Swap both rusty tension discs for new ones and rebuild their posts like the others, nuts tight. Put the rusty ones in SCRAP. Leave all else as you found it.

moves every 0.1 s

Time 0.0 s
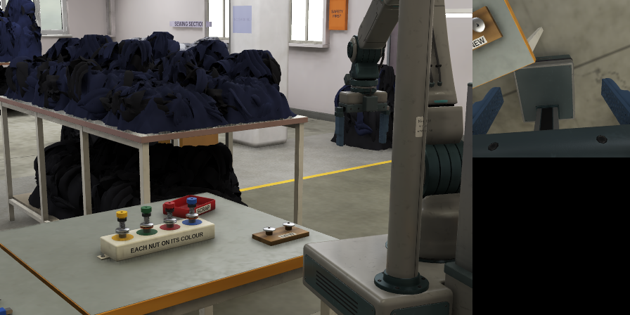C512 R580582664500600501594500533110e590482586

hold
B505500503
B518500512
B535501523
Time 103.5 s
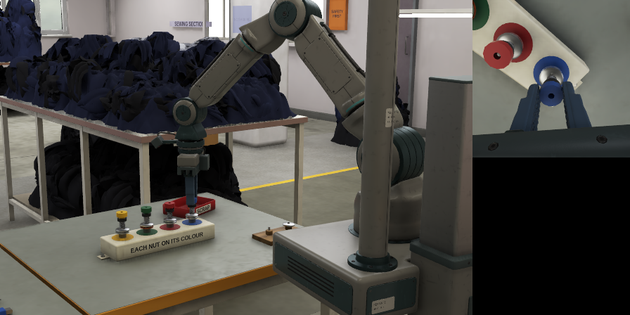C512 R473620659500600500513500599024e535504631

R500500500501558500500
R500500500501558500500
R500500500501559500500
R500500500501559499500
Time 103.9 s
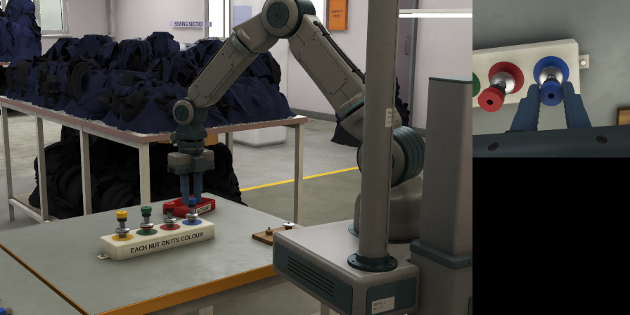C512 R473620660499600500587501550024e531503625

R500500500501559499500
R500500500501559499500
R500500500500559500500
R500500500500559500500e491501487
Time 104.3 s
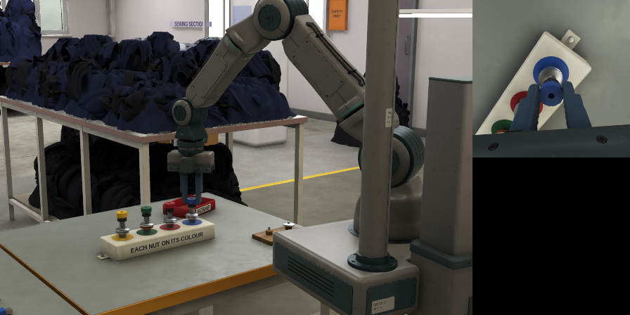C512 R473620660500600500595500470024e526504618

R500500499500558499500
R500500499501558499500
R500500499501559499500
R500500499500559500500
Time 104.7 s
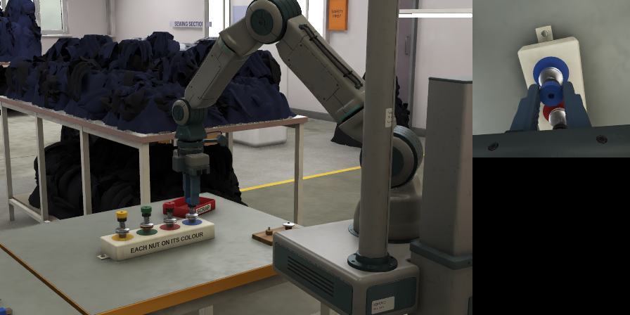C512 R473620660500600500552500415024e522505612

R500500499500559500500
R500500500500556500500
R500500500500538499500
hold
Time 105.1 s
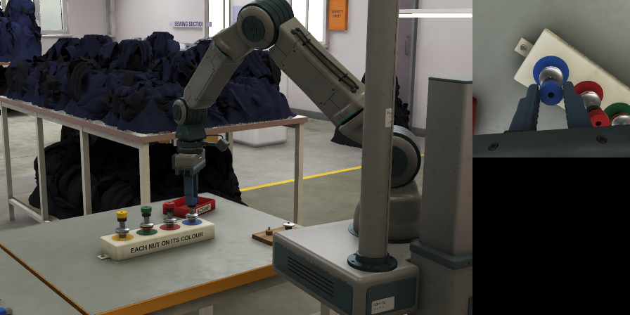C512 R473620660500600500474500403025e518507606

R501500499500503500500
hold
hold
R501500499500500500513
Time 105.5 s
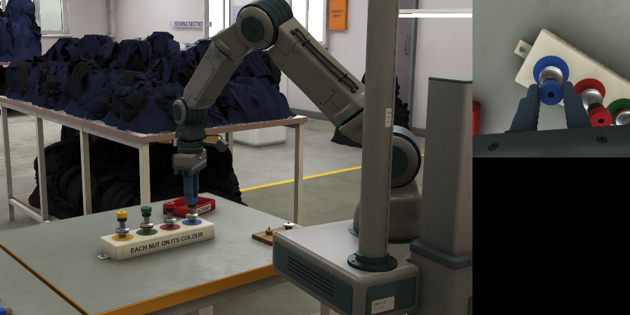C512 R473620660500600500472500404025e518507606

hold
hold
hold
R500496500
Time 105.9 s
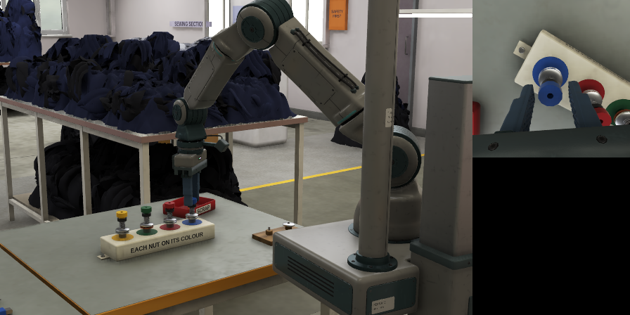C512 R473620659500600500471500404038e518506606

R500488500
R497483498
R490484493
R479490484
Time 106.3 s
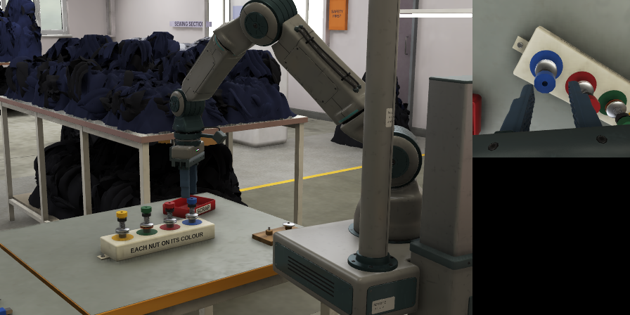C512 R471614657500600500472500404038e519505604

R467495475
R458499469
R455500467
R460500470
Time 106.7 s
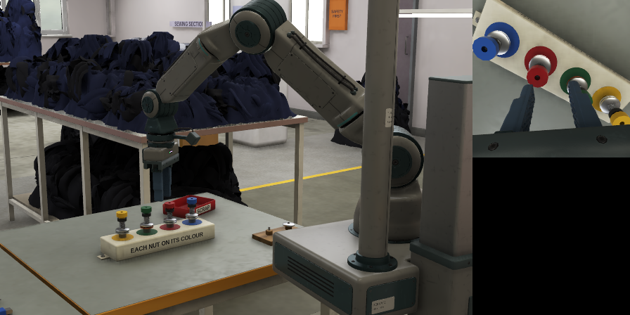C512 R457613646500600500472500404038e514508598

R469500477
R481500485500500500500
R491500494
R498500498
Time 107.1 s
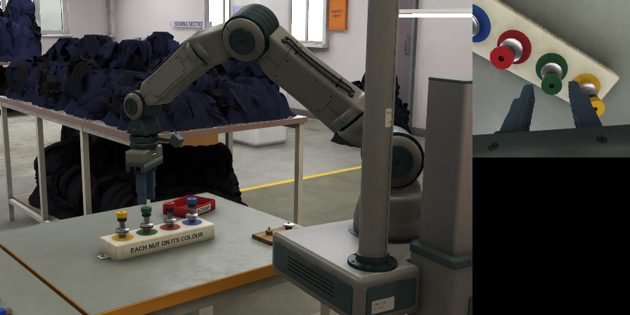C512 R448613639500600500472500404038e510512594

hold
hold
R500505500500496500500
R499511500500491500500
R499516500500489500500
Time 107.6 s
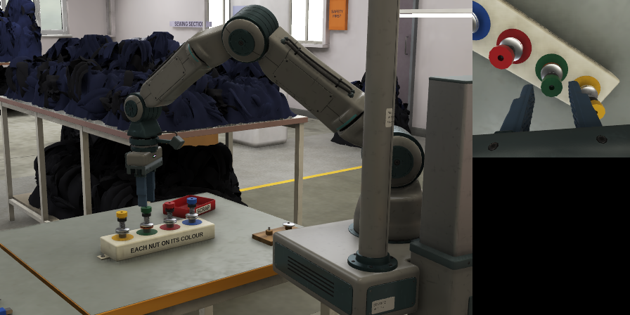C512 R447615639500600500477500403038e510513595

R500516500500489500500
R501511500500493500500
hold
hold
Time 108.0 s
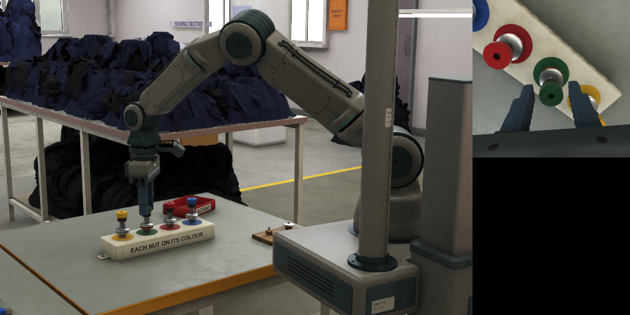C512 R447620639500600500487500401038e509514596

R500499500500500500462
hold
R500500500
hold
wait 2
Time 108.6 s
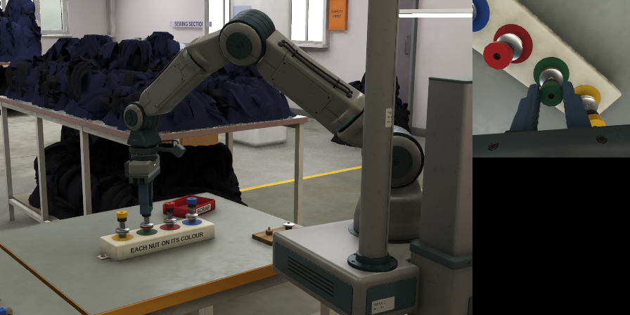C512 R447620639500600500487500401024e509514596

R500500500500479500500
R500500500500457500500
R500500500499444500500
R500500500499444500500
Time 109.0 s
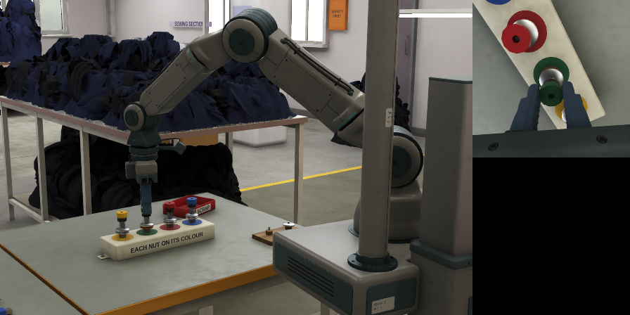C512 R447620639500600500534500406024e510513600

R500500500499444500500
R500500500499444500500
R500500500499444500500
R500500500499444500500
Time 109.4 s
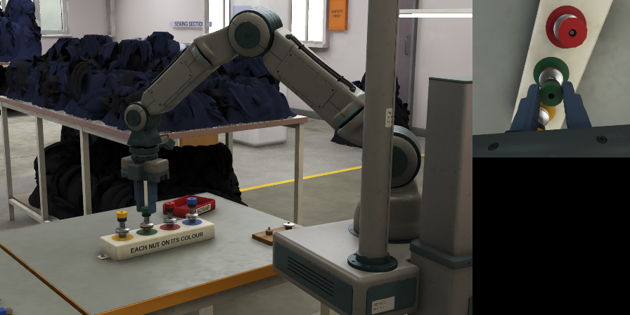C512 R447620639500600501590501457024e513512607

R500500500499444499500
R500500500499444499500
R500500500499445499500
R500500500499445499500
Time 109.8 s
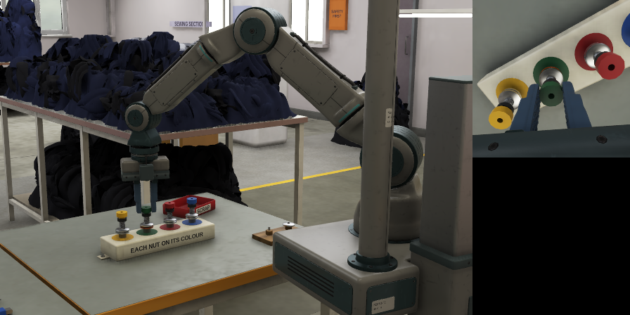C512 R447620639500600501594500533024e516511613

R500500500499444499500
R500500500499444499500
R500500500499444500500
R500500500499444500500
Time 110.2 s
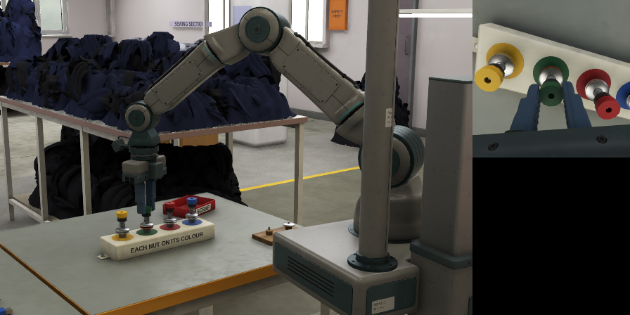C512 R447620639500600500552500585024e518512620

R500500500500444500500
R500500500500444500500
R500500500499444500500
R500500500499444499500
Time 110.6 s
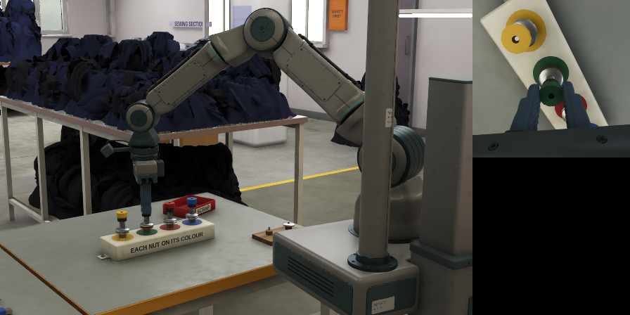C512 R447620639500600500467500594024e521513627

R500500500499444499500
R500500500499445500500
R500500500499445500500e508508520
R500500500499444500500
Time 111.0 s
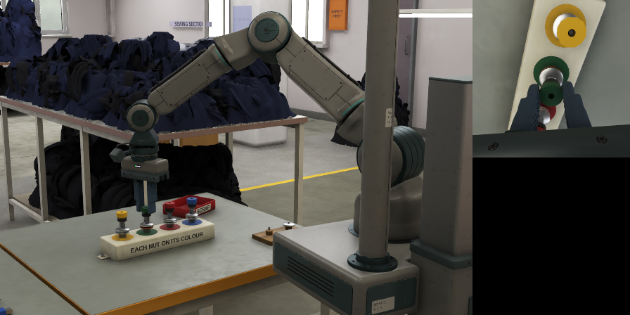C512 R447620639500600500410500544024e523516634

R500500500499444500500
R500500500500444499500
R500500500500444499500
R500500500499444499500
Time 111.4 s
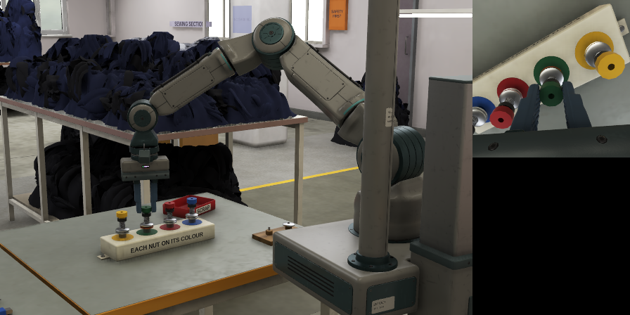C512 R447620639500600500405500468024e526520641

R500500500499444499500
R500500500500444499500
R500500500500444500500
R500500500500448500500
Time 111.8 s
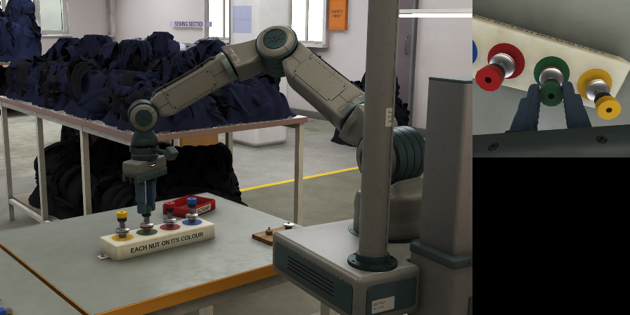C512 R448620639500600500447500415024e528524646

R500500500500466500500
hold
hold
R500500500500500500500
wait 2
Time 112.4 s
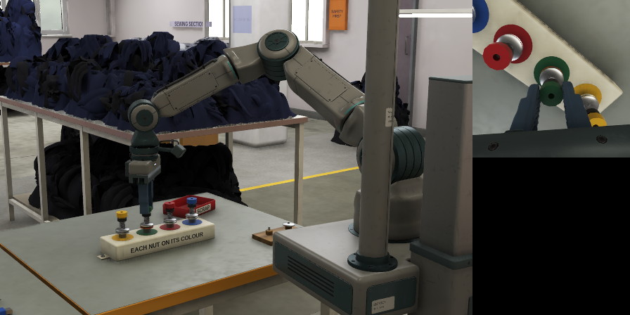C512 R448620639500600500485500401024e528526648

R500500500500500500512
hold
hold
hold
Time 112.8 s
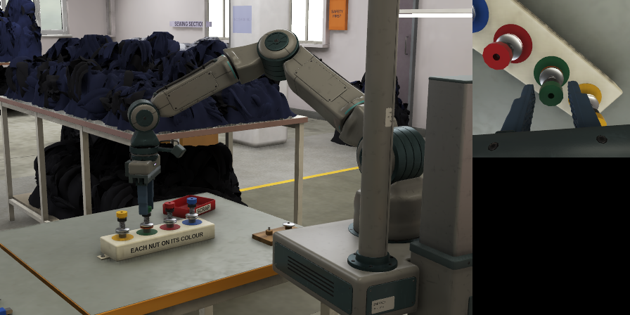C512 R448620639500600500485500401036e528526648

R500500500500512500500
R500500500500534500500e498496495
R500500500500550500500
R500500500500557500500
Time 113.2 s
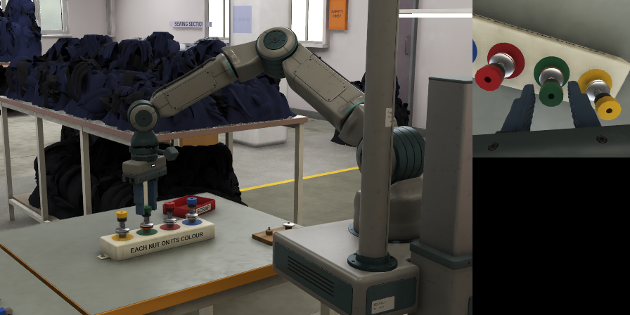C512 R447620639500600500440500420036e527524646

R500499500500558500500
R501499500500558500500
R500499500501557501500
R500500500501557500500
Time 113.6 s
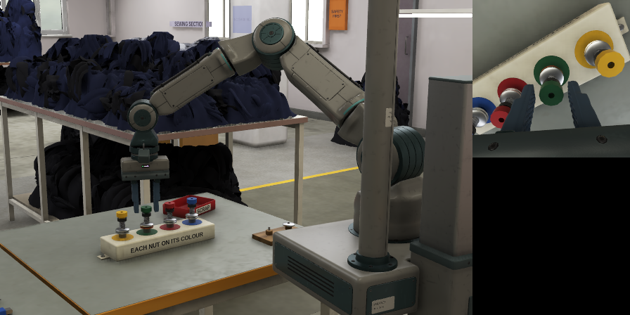C512 R447620639500600500401500488036e525519640

R500500500500558500500
R500500501500558500500
R501500500501557500500
R500499499501557500500
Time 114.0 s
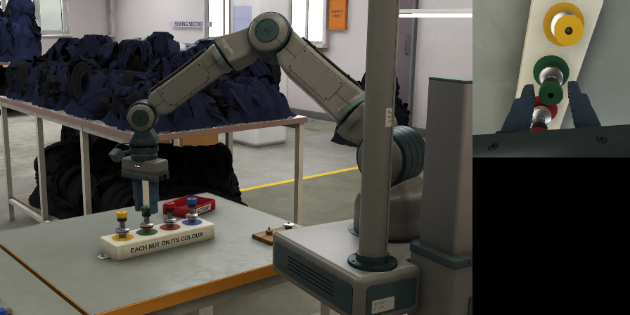C512 R447620639500600500423500563036e523516633

R500499499500558500500
R500500500500558501500
R500500500500557500500
R500500500501557500500
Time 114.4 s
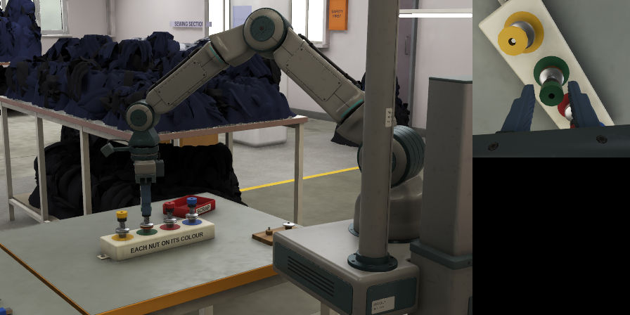C512 R447620639500600500492500600036e520513626

R500500500501558500500
R500500500501558500500
R500499500500557500500
R500500500500557500500
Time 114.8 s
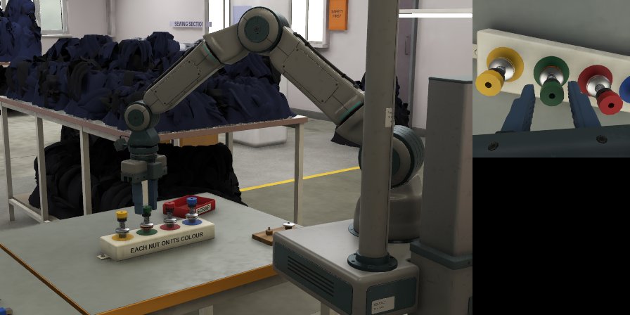C512 R447620639500600500567500574036e518512619

R501500500500557500500
R501500500501558500500
R500500500501558500500
R500500500501558500500
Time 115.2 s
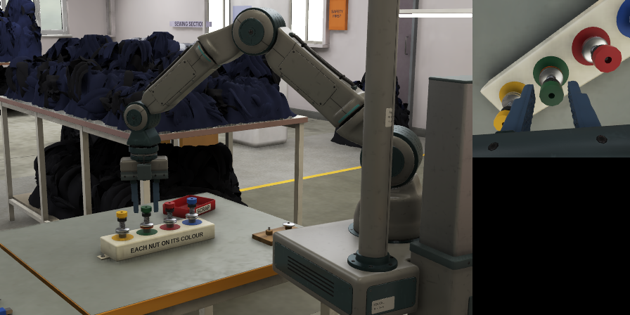C512 R447620639500600500599500513036e515511612

R500500500500557501500
R501500500500557501500
R501500500500557500500
R501500500500558499500
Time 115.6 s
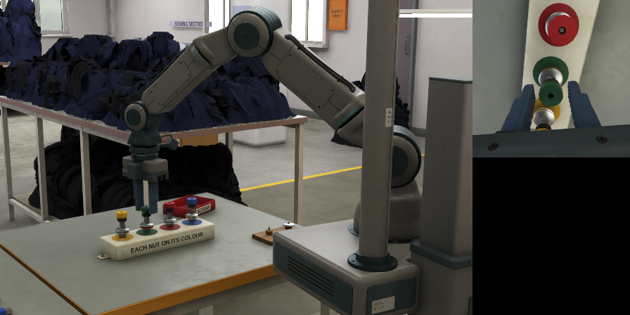C512 R447620639500600500571500430036e512512605

R500500500501558500500
R500500500501557500500
R501500500501557500500
R500500500500558500500
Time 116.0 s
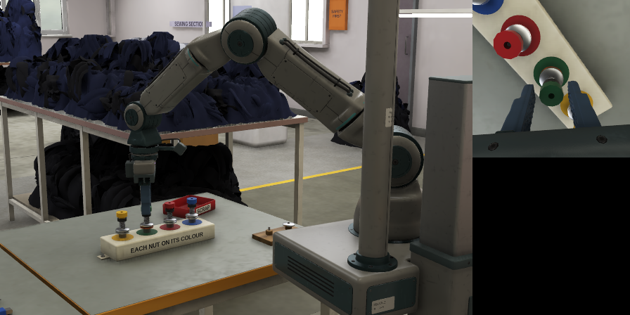C512 R447620639500600500499500400036e509514598

R500500500500546500500
R500500500500524500500
hold
hold
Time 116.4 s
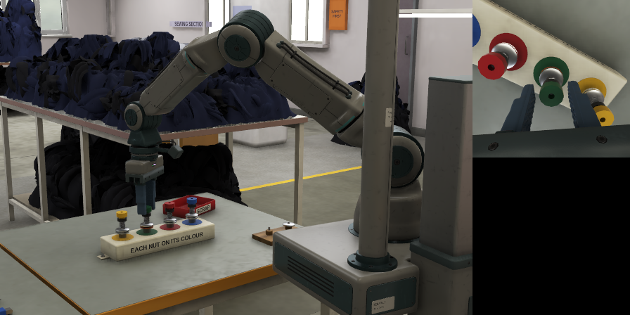C512 R447620639500600500468500405036e508515595

R500500500500499500464
hold
hold
hold
R500500500500488500500
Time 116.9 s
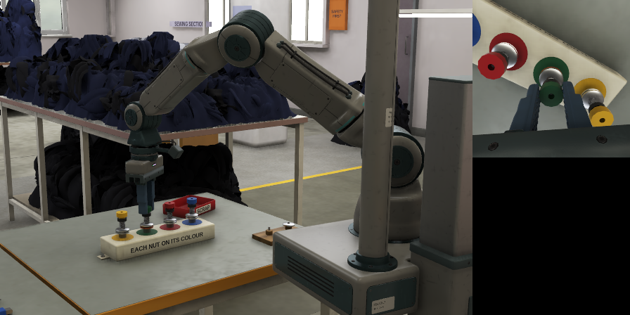C512 R447620639500600500468500405025e508515595

R500500500500467500500
R500500500500450500500
R500500500500443500500
R500500500500442500500
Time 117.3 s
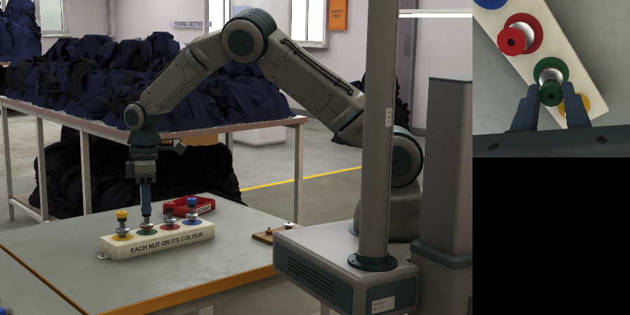C512 R447620639500600500526500404025e510513599

R500499500499442500500
R500499500499443500500
R500499500499443500500
R500499500499442500500
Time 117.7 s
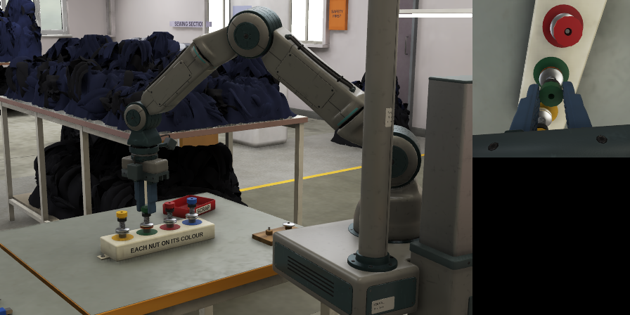C512 R447620639500600501588500452025e513512606

R500499500499442500500
R500499500499442499500
R500499500499443499500
R500499500499443499500
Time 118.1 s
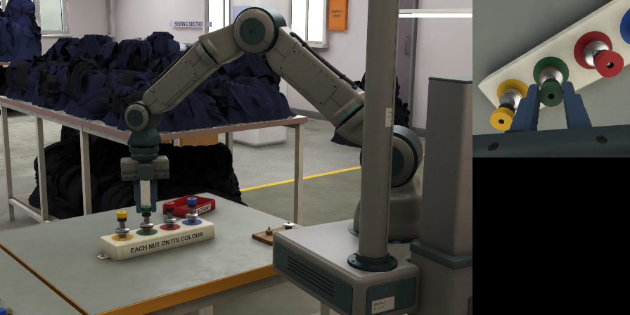C512 R447620639500600500598500521025e516511613

R500499500499442499500e508502521
R500499500500442500500
R500499500500442500500
R500499500500443500500
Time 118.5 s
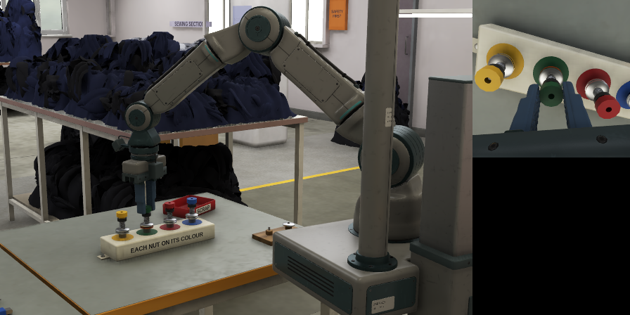C512 R447620639500600500544500590025e519512621

R500499500499443500500
R500499500499442499500
R500499500500442499500
R500499500500443500500
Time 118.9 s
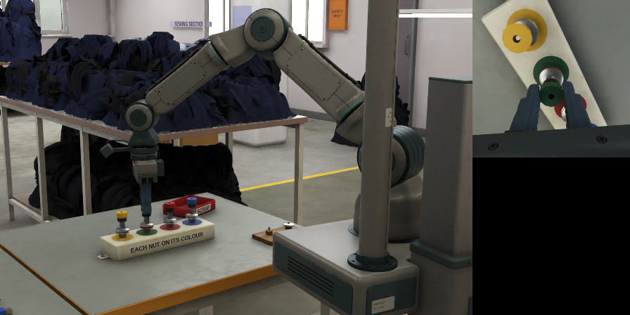C512 R447620639500600500475500597025e521514628

R500499500499443500500
R500499500499442500500
R500499500499442500500
R500499500499442500500
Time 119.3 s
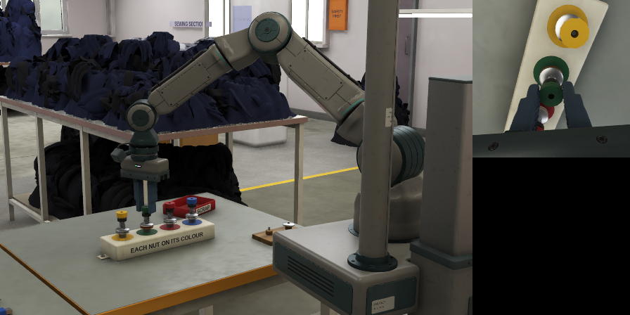C512 R447620639500600500408500540025e524516634

R500499500499443500500
R500499500499443499500
R500500500500442499500
R500500500500442499500
